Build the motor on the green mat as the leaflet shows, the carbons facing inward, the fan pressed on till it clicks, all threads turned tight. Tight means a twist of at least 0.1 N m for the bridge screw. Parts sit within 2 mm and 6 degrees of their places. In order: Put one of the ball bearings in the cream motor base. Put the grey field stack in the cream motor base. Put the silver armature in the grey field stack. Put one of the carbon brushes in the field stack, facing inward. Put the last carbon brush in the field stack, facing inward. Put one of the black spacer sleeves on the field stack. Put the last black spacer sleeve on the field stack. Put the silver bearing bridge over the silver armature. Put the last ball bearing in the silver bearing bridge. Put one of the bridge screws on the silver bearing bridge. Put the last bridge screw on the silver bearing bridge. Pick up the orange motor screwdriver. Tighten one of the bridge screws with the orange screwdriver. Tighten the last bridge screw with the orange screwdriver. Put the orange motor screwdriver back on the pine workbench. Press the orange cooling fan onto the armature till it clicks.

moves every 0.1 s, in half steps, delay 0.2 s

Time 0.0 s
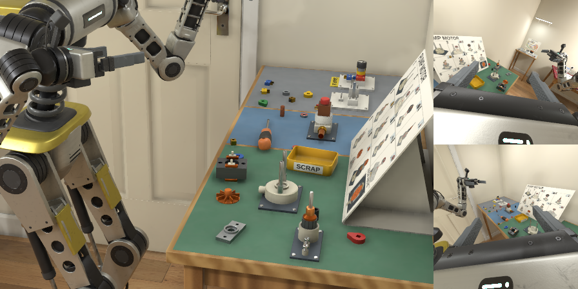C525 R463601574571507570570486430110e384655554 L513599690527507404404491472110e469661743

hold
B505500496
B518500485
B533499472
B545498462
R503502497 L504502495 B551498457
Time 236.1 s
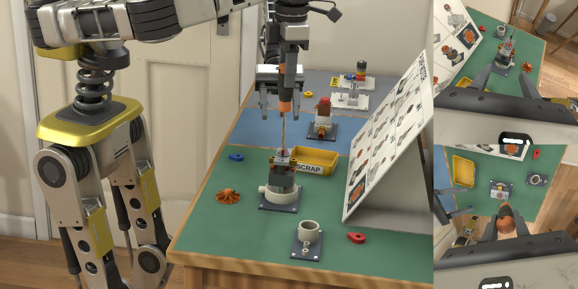C525 R543619584499600499548500412032e481577550 L543651617500561421400499499060e538593728

R499500502500392500500
R499498502500390500500
R498500499500390500500
R498500499500392500500
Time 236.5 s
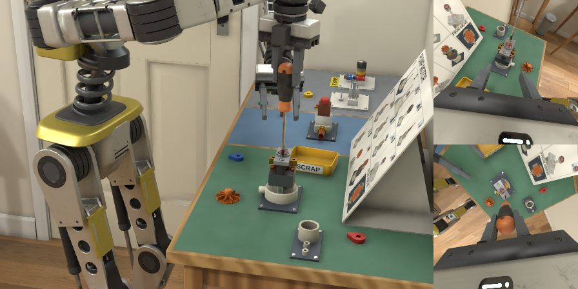C525 R542619585500600499597500477032e481577550 L543651617500561421400499499060e538593728

R498500499500392500500
R499500502499392502500
R499500502499392502500
R500498500500390500500
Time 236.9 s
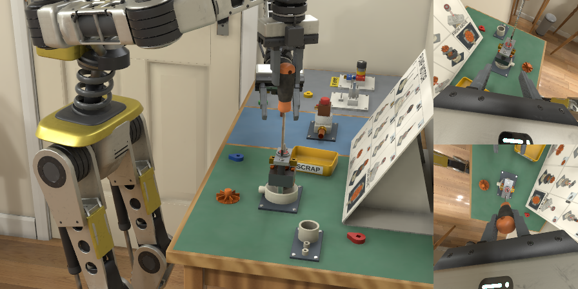C525 R542619584501600499588500547032e481579549 L543651617500561421400499499060e538593728

R500498497500390500500
R498500499500392500500
R498500499500398500500
R500504500500436500500
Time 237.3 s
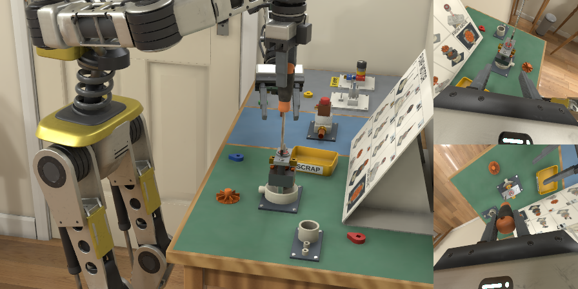C525 R542619584501600500515500599032e481580548 L543651617500561421400499499060e538593728

R500506500
R500508500
R500506500
R500506500500506500500
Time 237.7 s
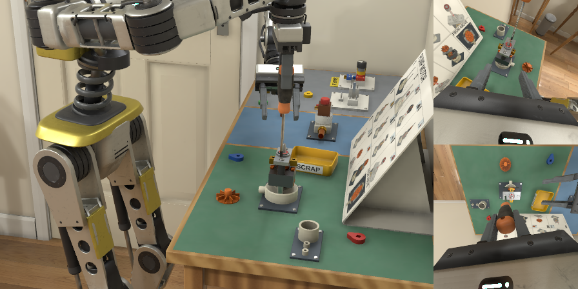C525 R542620584502600500497500600032e481581548 L543651617500561421400499499060e538593728

R500506500500512500500
R501506498500510500500
R501506498
hold
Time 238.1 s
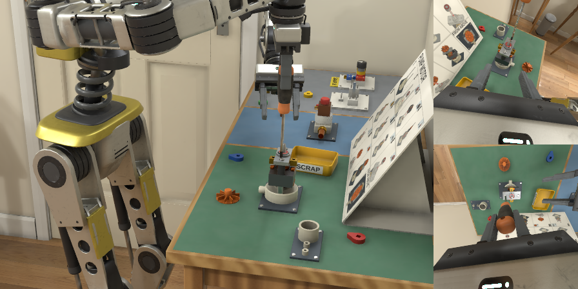C525 R542620584502600500502500600032e481581548 L543651617500561421400499499060e538593728

hold
R500506500500528500500
R500506500500554500500
R500506500500562500500
R502506501500564500500
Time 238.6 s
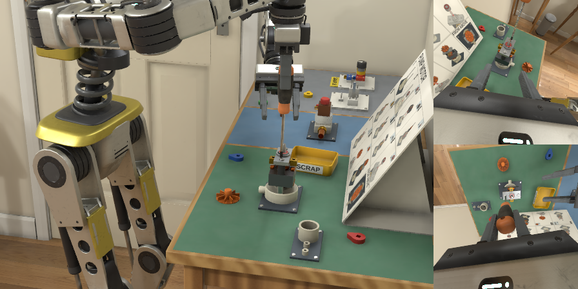C525 R542620584502600500522500598032e481581548 L543651617500561421400499499060e538593728

R502506501500564500500
R502506501502564501500
R502506501502564501500
R502506501500564500500e499490502
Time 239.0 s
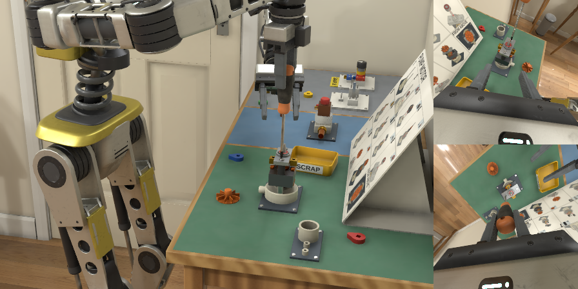C525 R542620584501600499564500577032e481580548 L543651617500561421400499499060e538593728

R500506500500564500500
R500506500500560500500
R501506498500546500500
R501506498500532500500
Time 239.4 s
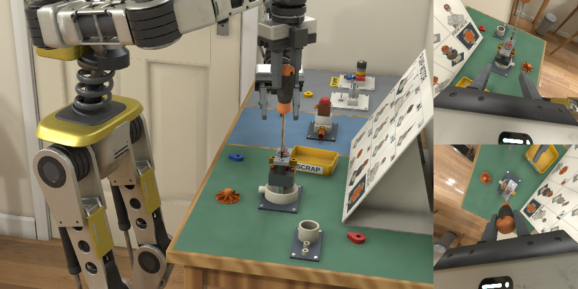C525 R542620585501600498592500540032e481579549 L543651617500561421400499499060e538593728

R500506500500524500500
R500506500500522500500
R502506501500522500500
R502506501502524501500
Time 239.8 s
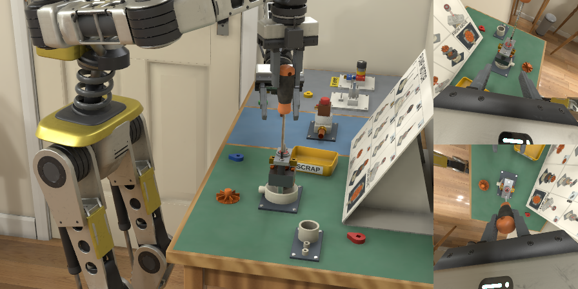C525 R542620584501600498597500523032e481578549 L543651617500561421400499499060e538593728

R502506501502538501500
R500506500501554498500
R500506500501562498500
R502504501501562498500
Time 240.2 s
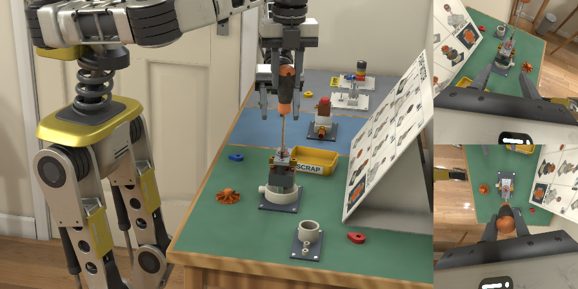C525 R542620584500600498600500498032e481578549 L543651617500561421400499499060e538593728

R500500500500494500500
R500498500500468500500
hold
hold
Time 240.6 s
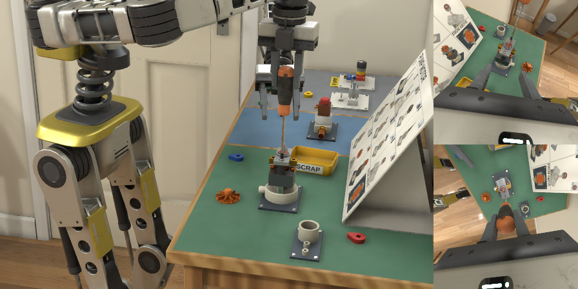C525 R542620584500600497598500482032e481578549 L543651617500561421400499499060e538593728

hold
R500502497501514498500
R500504497503526500500
R501504498503530500500
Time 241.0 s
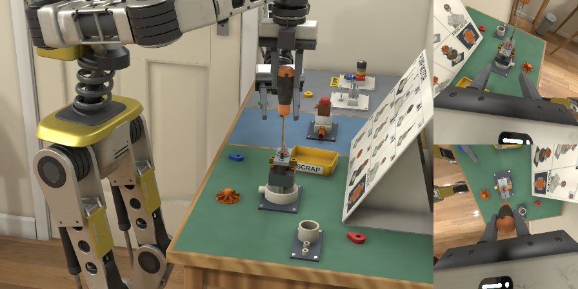C525 R542620584500600498598500481032e481578549 L543651617500561421400499499060e538593728

R500504500500530500500
R500504500500530500500
R501504498500530500500
R501504498500524500500
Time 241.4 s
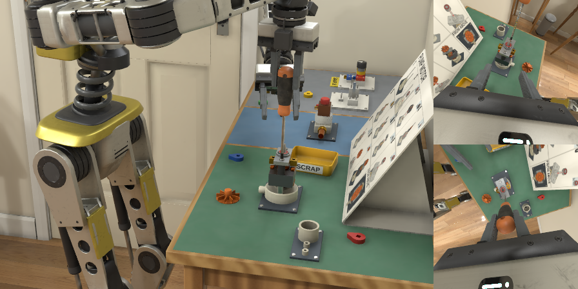C525 R542621584500600499590500457032e481578549 L543651617500561421400499499060e538593728

R502504501500516500500
R502504501500512500500
R500504500500510500500
R501504498500510500500
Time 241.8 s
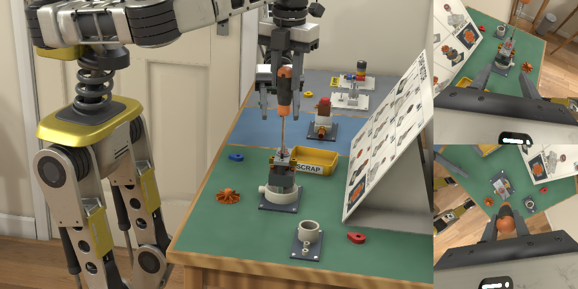C525 R542621584499600499584500446032e481578549 L543651617500561421400499499060e538593728

R501504498500512500500
R501504498500520500500
R500504500500528500500
R501504498500532500500
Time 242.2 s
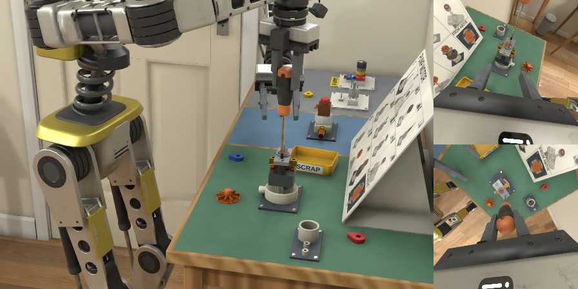C525 R542621584499600499579500439032e481578549 L543651617500561421400499499060e538593728

R501504498500532500500
R501504498500524500500
R500500500500494500500
hold
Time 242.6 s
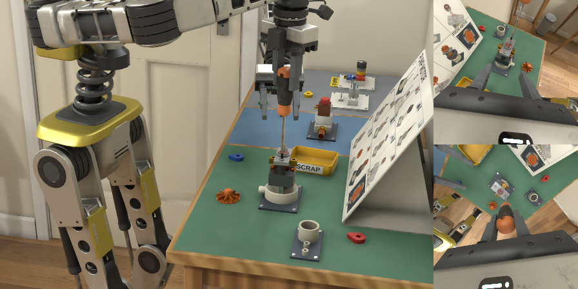C525 R542621584499600499564500423032e481578549 L543651617500561421400499499060e538593728

R500500500500496500500
hold
hold
R500498500500492500500 L502490507498502499500
R500498500500486500500 L505478517497502500500
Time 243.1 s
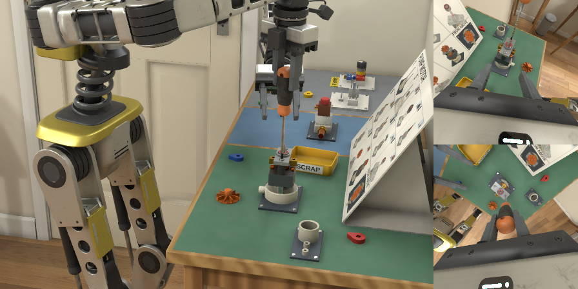C525 R542621584499600499568500427032e481578549 L543651617500561421400499499060e538593728

R500492503498490499500 L509462530494504501500
R500488503 L512446543494506501500
R500486500 L513434551493508499500
R500486500 L514428555493508499500
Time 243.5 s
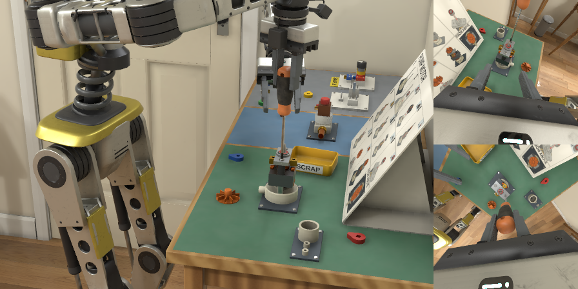C525 R542619584500600499573499431032e481577549 L545643623498559419400499502060e533592736

R500478500 L514428555493506499500
R500470503503498500500 L514430553493506499500
R503458518509492492500 L512440546494508501500
R508454538517486485500 L509452536494508501500
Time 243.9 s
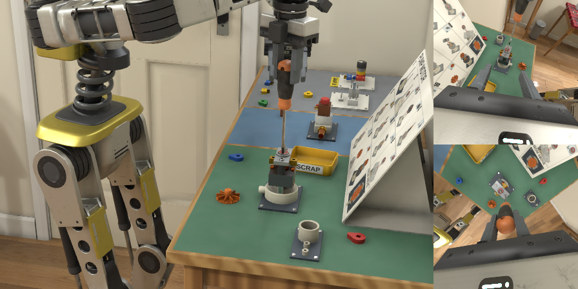C525 R542615584500600499573500431032e481575550 L548629634495555416400500506060e524592748

R511474560524480480500 L507468523492508501500
R514500575530476478500 L506480515492506501500
R514518578533474478500 L502490507494504501500
R511526576536474478500 L500496503497504500500
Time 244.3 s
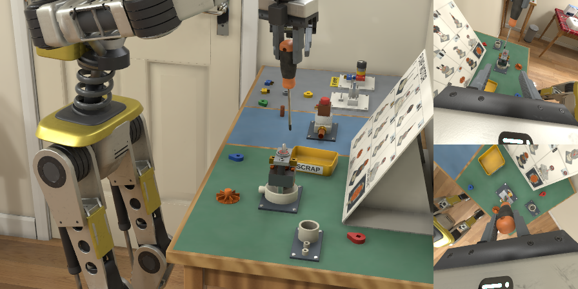C525 R545609596512598518582500443032e480577549 L550619641489549414401500513060e520592751

R509532574539474480500 L500498500
R507536570539474483500
R507538562538474485500
R504538552537474486500
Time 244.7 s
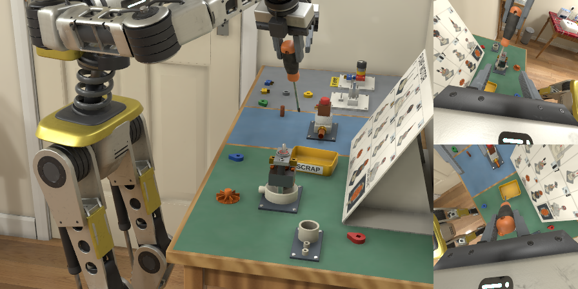C525 R547616613520586548592500461032e480590546 L550618642487548413401500514060e520592751

R502530535538476487500
R499518520539476490500
R497508510531480494500
R498504506521486496500
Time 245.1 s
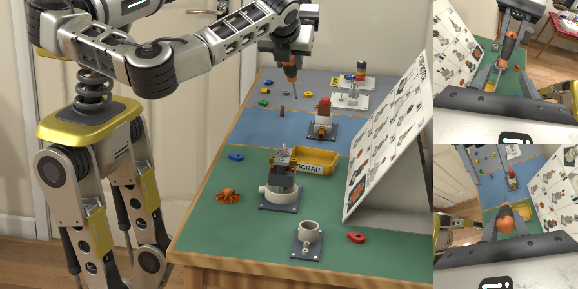C525 R547622621515566574598500479032e479605546 L550618642488548413401500514060e520592751

R499500504513492497500
hold
hold
L499506492
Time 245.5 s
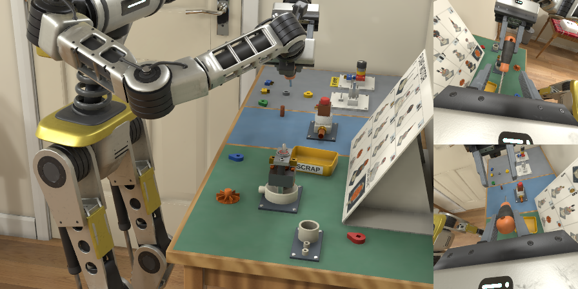C525 R547623622511557581599500486032e478610547 L550618642488548413401500514060e520592751

L497512482500500500497
L495520468
L491524457
L492528452503498500500
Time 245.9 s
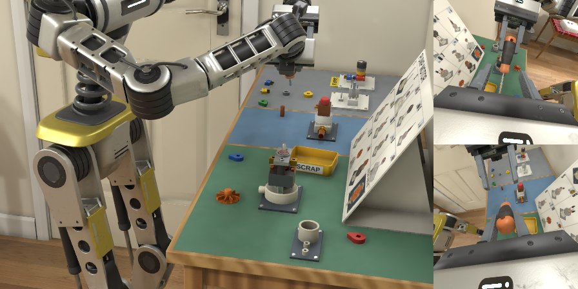C525 R547623622512557581599500486032e478610547 L550621638488548413401500514057e523592749

L492526455e531496468
L495520465e523496475
L498514477e517500483
L499506489e508500491
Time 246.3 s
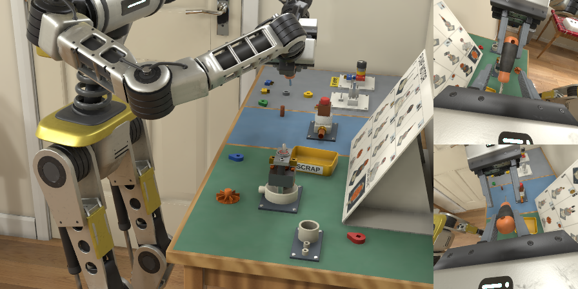C525 R547623622512557581599500486032e478610547 L548626629488549414401500514057e529592742

hold
L500500500
L500500500500500500460
L500500500500500500460
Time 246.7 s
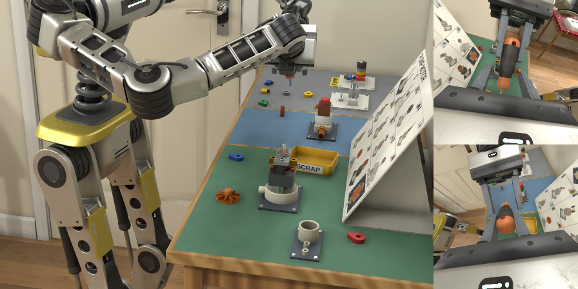C525 R547623622512557581599500486032e478610547 L548627626488549414401500514057e530592741

L500500500500500500461
hold
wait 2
R498500499500500500528
hold
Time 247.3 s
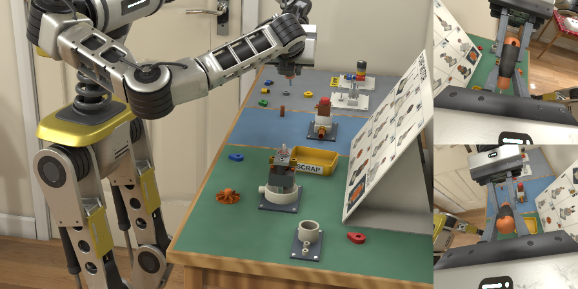C525 R547623622512557581599500486032e478610547 L548627626488549414401500514030e530592741

hold
hold
hold
hold
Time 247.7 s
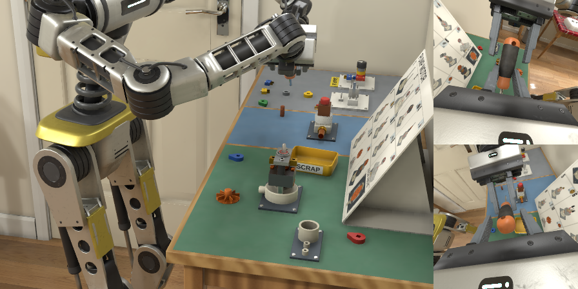C525 R547623622512557581599500486060e478610547 L548627626488549414401500514030e530592741

R499494492
R498484477
R495474462
R493464448
R493462448
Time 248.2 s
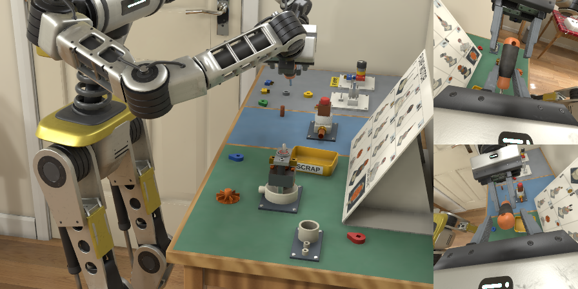C525 R546618616512557581599500486060e477608545 L548627626488549414401500514030e530592741

R496470458
R496482473
R499492489
hold
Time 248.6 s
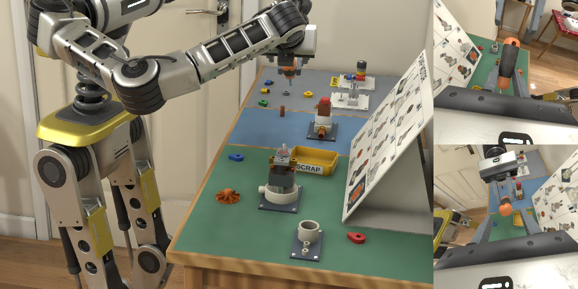C525 R545613608512557581599500486060e474605541 L548627626488549414401500514030e530592741

hold
hold
L496504515506500499500
L491510534510500498500
L486524556515500497500
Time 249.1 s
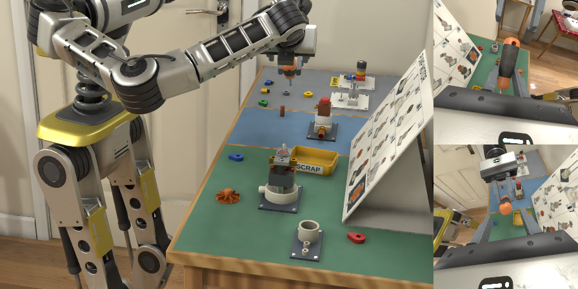C525 R545613608512557581599500486060e474605541 L547628628488551415401500514030e529592742

L485540573520500498500
L481554580523498498500
L480564582523498498500
L482572576523500498500
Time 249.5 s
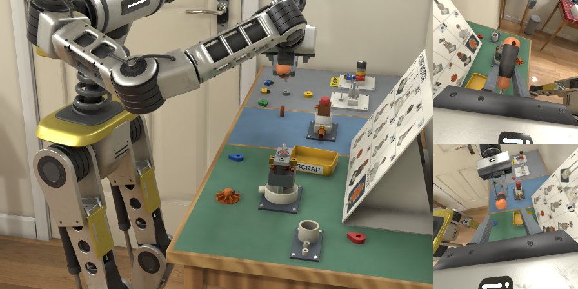C525 R545613608512557581599500486060e474605541 L545634640490560421401501513030e521592751

L485580570523500498500
L485586563523498498500
L487590554523498498500
L490596544523500498500
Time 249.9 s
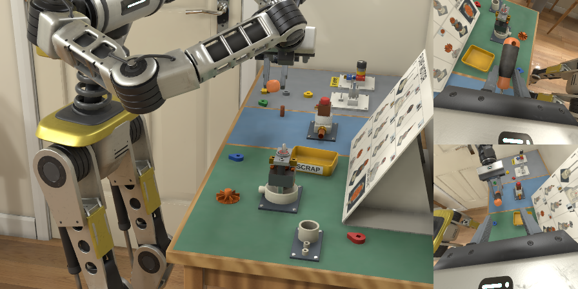C525 R545613608512557581599500486060e474605541 L541651657492573432401501512030e513594757

L494598533523500498500
L498588522520498498500
L498574512516498500500e532506477
L499554504508500499500
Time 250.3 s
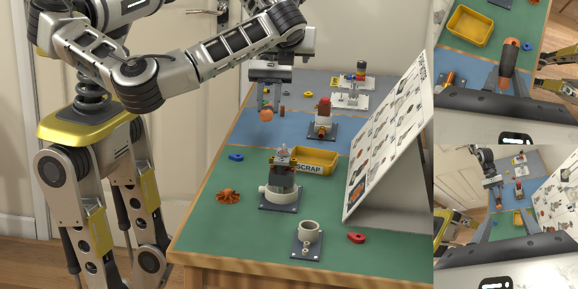C525 R545613608512557581599500486060e474605541 L539672666494584446401500512030e516597755

L502532501504500498500
L499518502
hold
L500500500
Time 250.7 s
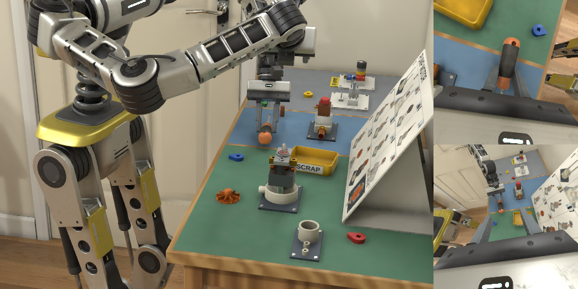C525 R545613608512557581599500486060e474605541 L539683667495587451401500511030e520598751

hold
L500500500
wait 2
L501502498
L501504498
L500506500
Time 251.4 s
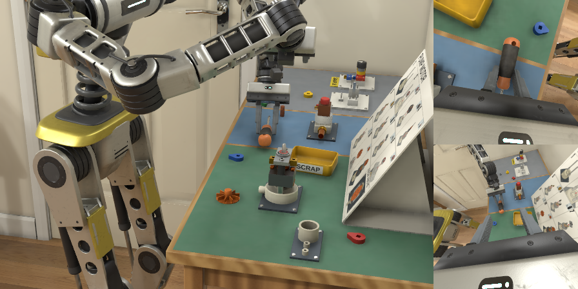C525 R545613608512557581599500486060e474605541 L539684666495587451401500511030e520598751

L500508500
L500508500
L500508500
hold
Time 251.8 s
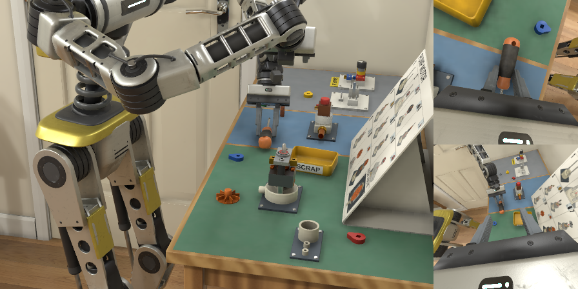C525 R545613608512557581599500486060e474605541 L539686666495587451401500511030e521598750

hold
hold
L500500500500500500516
hold
hold
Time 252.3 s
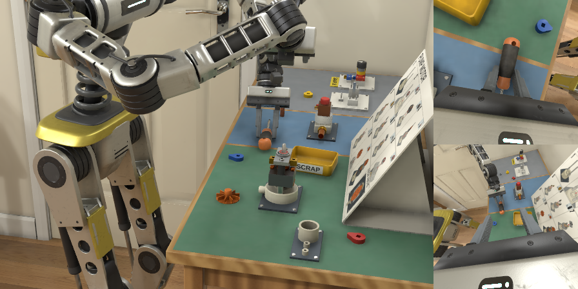C525 R545613608512557581599500486060e474605541 L539686666495587451401500511031e521599750

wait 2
L500498500
L500494500
L500488500
L500480500
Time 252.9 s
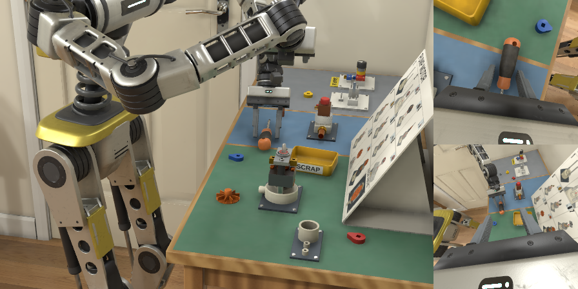C525 R545613608512557581599500486060e474605541 L539686666495587451401500511046e521599750

L500468500
L500462500
L500462500
L500468500
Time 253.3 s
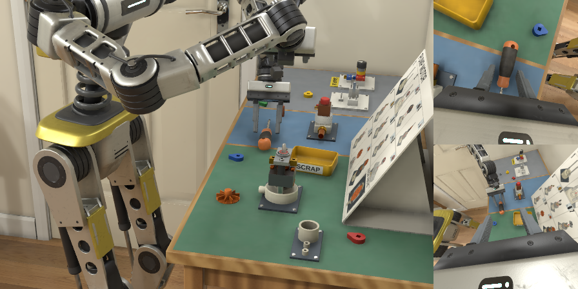C525 R545613608512557581599500486060e474605541 L539679666495587451401500511046e519597753

L500478500
L500486500
hold
hold
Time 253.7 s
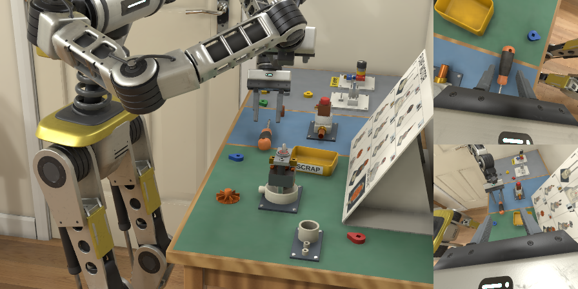C525 R545613608512557581599500486060e474605541 L539674667495587451401500511046e517596754

hold
R499506486496506502500
R497514469493512502500
R495528455490520502500
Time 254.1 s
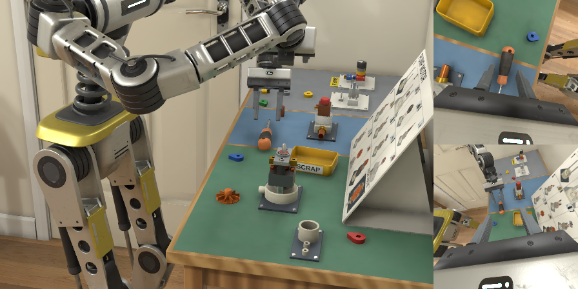C525 R545614606514559580599500483060e473605541 L539674667495587451401500511046e517596754

R494542447486524504500
R494552447483526505500
R497556453483526505500
R497560459485528506500
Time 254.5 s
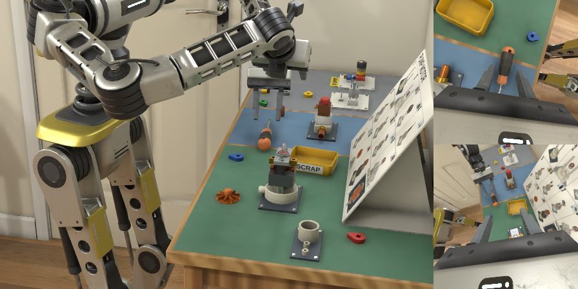C525 R544623595526568569594500465060e465606534 L539674667495587451401500511046e517596754

R497564462485528509500
R497566469485526509500
R499568476485526509500
R499568482485526509500
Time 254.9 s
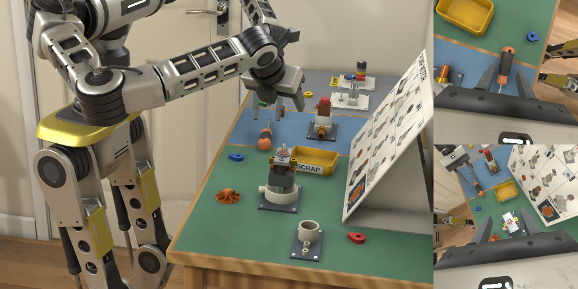C525 R543638587534576555584500446060e459608531 L539674667495587451401500511046e517596754

R499564486488522508500e494504498
R499552492493516505500
R500536497496508502500
R500520500
